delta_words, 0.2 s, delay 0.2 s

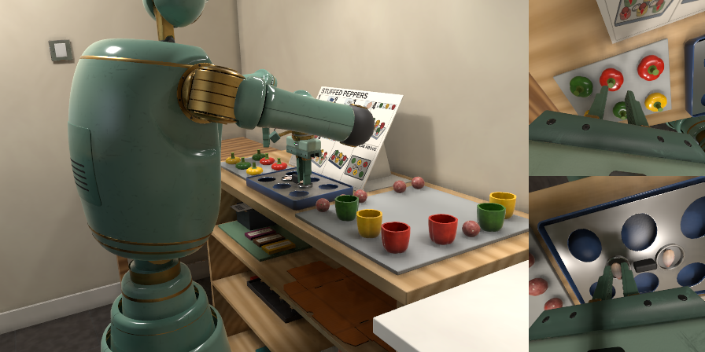R 91 396 1336, -1 100 0, -48 0 88, 17. L -13 354 1674, -1 100 0, -7 0 -100, 31. Base. Camera 1244, -2 27 96, 100 6 0

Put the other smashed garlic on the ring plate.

R down 3 cw 1 open 11 L right 0 B500500500
